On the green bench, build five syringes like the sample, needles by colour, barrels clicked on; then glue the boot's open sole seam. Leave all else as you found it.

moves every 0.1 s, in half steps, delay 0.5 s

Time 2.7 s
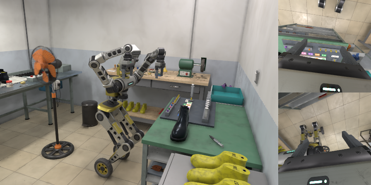C516 R479585657500600500456500410110e415560666 L546594705500600500544500590110e531561772

hold
R500498500 L500498500
R500490500e500490500 L500490500e500490500
R500480500e500478500 L500480500e500478500
R500470500e500468500 L500470500e500468500
R500462500e500462500 L500462500e500462500
R500454500e501458501 L500454500e499458499
R500448500e504456502 L500446500e497458494
R500452500e503456500 L500452500e499460496
R500458500e500458500 L500460500e500458500
R500460500e499460499 L500462500e501458501
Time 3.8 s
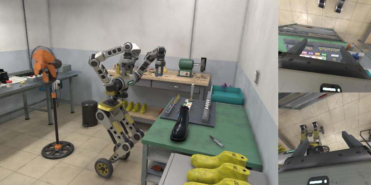C516 R480581657500600500456500410110e415556666 L546589705500600500544500590110e531557772

R500460500e500458500 L500458500e500458500
R500458500e500458500 L500458500e500458500
R500456500e500458500 L500456500e499458499
R500458500e500458500 L500458500e500458500
R500460500e500458500 L500460500e500458500
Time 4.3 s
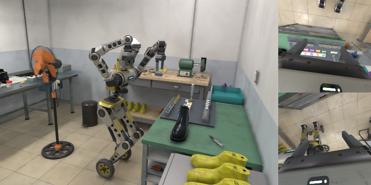C516 R479568657500600500456500410110e415545667 L546577705500600500544500590110e531546771

R500462500e500460500 L500462500e501458501
R500460500e500460500 L500458500e500460500
R500460500e500460500 L500460500e500460500
R500460500e500460500 L500460500e500460500
R500460500e500460500 L500460500e500460500
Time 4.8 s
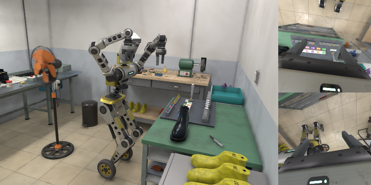C516 R479557657500600500456500410110e415533667 L546565705500600500544500590110e530535771

R500460500e500460500 L500460500e500460500
R500460500e500460500 L500462500e500460500
R500460500e500460500 L500460500e500460500
R500462500e500460500 L500460500e500460500
R500462500e499460499 L500462500e500460500
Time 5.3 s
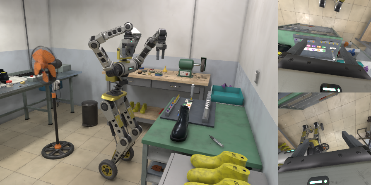C516 R479546657500600500456500410110e415522667 L546554705500600500544500590110e530524771

R500460500e500460500 L500462500e500460500
R500462500e499460499 L500462500e501460501
R500472500e496462498 L500470500e504460504
R500482500e495474497 L500482500e504470504
L500492500
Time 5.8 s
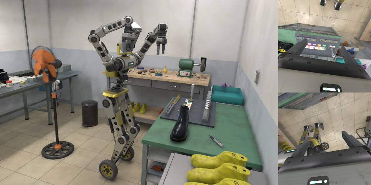C516 R479535657500600500456500410110e415511667 L546543705500600500544500590110e530513771

hold
R500498500
hold
hold
hold
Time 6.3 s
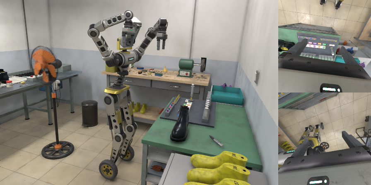C516 R479527657500600500456500410110e414502666 L546535705500600500544500590110e531502772

B500500496
B500500488
B500500478
L499500499 B500500468
B500500459
L499500499 B500500450
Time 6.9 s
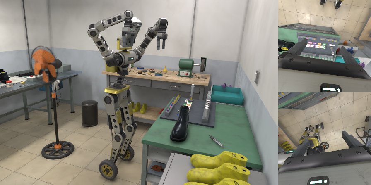C516 R479526657500600500456500410110e415502666 L546535705500600500544500590110e531502772

R497500500 B500500442
B500500435
B500500430
L499500499 B500500426
B500500422
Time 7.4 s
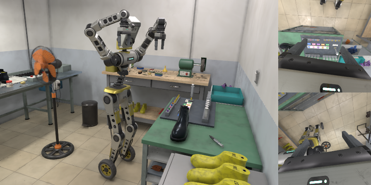C516 R470526655500600500448500415110e406502671 L541535697500600500552500585110e532502765

B500500420
B500500419
B500500420
B500500422
B500500425
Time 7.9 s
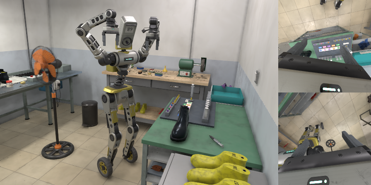C516 R445526655500600500428500430110e387502686 L524535678500600500572500570110e532503746

B500500430
B500500435
B500500442
B500500449
B500500458
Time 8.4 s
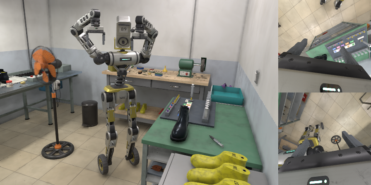C516 R416526664500600500411500455110e370502711 L497535662500600500589500545110e526503724

L503500500 B500500467
R501500499 B500500477
B500500487
L503498500 B502500495
R501498499 B508500499
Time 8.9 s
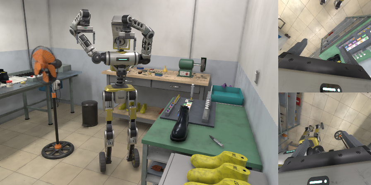C516 R395526676500600500403500477110e362502732 L475535656500600500597500523110e517503709

L501500499 B519500499
B530500498
B541500497
B550500496
B557500495
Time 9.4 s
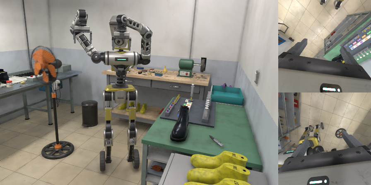C516 R390526681500600500401500485110e360502740 L467534654500600500599500515110e514502705

B561500495
B564499495
B566499495
B566500495
B563500495
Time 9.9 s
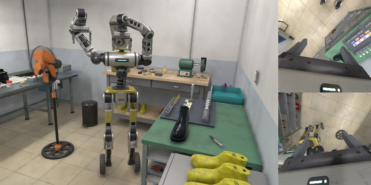C516 R392526664500600500401500486110e363501723 L469534637500600500599500515110e516502687

B559500495
R500500503 B552500495
B544500496
B535499497
B525500498
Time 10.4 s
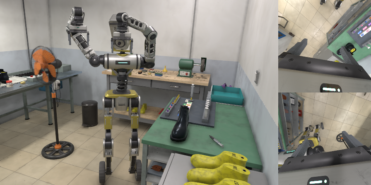C516 R395526631500600500401500487110e367501690 L472534602500600500599500513110e520502651

B514500499
B504500502
B500500510
B501500522
B504500534
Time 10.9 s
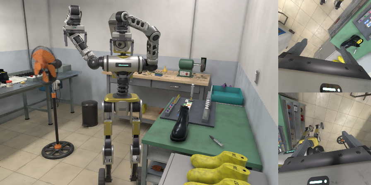C516 R397526605500600500401500489110e370501665 L474535575500600500599500511110e522502624

B506500545
B507500555
R501500499 L501500501 B508500563
L503500500 B509501570
B509501575
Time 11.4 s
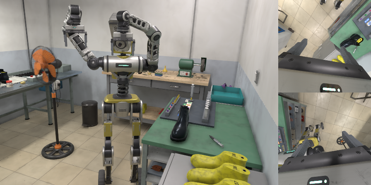C516 R399526600500600500401500486110e371501659 L477534573500600500599500514110e524502622

R503500500 L503500500 B509501577
B509500577
B509500576
B508501573
B508501568
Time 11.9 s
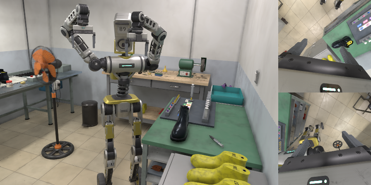C516 R417526583500600500406500465110e377501634 L499534572500600500594500535110e534502631

B507501561
B506500552
R497500500 B504500542
L497500500 B503500531
B502500519
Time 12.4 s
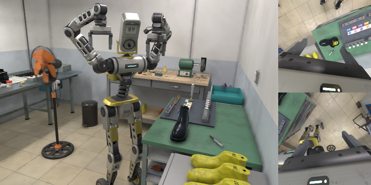C516 R447527567500600500420500440110e393501605 L528535580500600500580500560110e545502647

R497500500 L499500499
L497500497
hold
hold
hold
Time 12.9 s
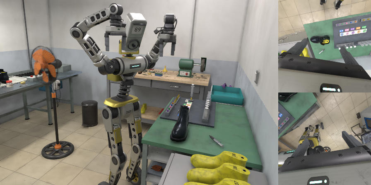C516 R467526562500600500432500427110e407501590 L544535590500600500568500574110e549502658

hold
L501500499
L506502495496502498500
L515502489493504495500
L524502484489506491500
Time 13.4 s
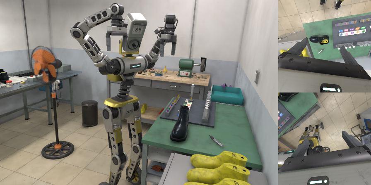C516 R468526562500600500433500426110e408502589 L545535590500600500567500574110e549503659

L532502479485508489500
L537502475482510486500
L544500471480512483500
L553498466477516480500
L559492461473520476500e529506517
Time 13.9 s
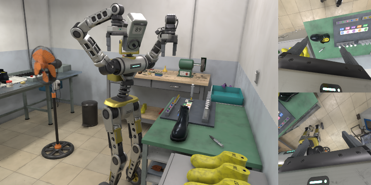C516 R468526562500600500433500426110e408502589 L547535589502600496568501573110e549503659

L562486458470522470500e531508520
L563478457468526467500
L565470455468530461500
L563460454467534457500
L559450455466536450500e535512530
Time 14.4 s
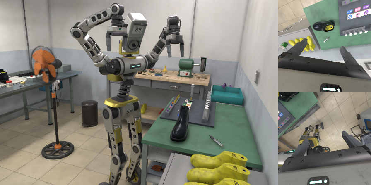C516 R468526562500600500433500426110e408502589 L559535581516596477577503564110e553503662

L552440459465538446500e539516532
L540428464465542440500e538516536
L526420469465546432500e536516537
L508414476466546426500e535518539
L489412488466546423500e535520542
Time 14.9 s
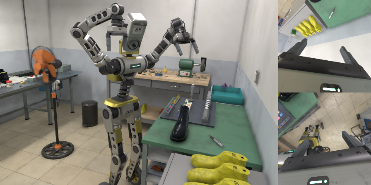C516 R468526562500600500433500426110e408502589 L576527569535575443591489541110e561505668

L473414503466546420500e533524543
L461422516466544417500
L455438527468542416500
L453456534472538418500
L455480540476534422500
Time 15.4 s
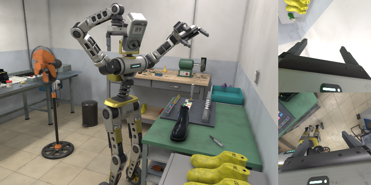C516 R468526562500600500433500426110e408501589 L583506560536527411580442515110e571509678

L458506546481532425500
L459532550487532426500e519526542
L456554553493532426500e518528541
L459580556501532426500e518532541
L466600558505532428500
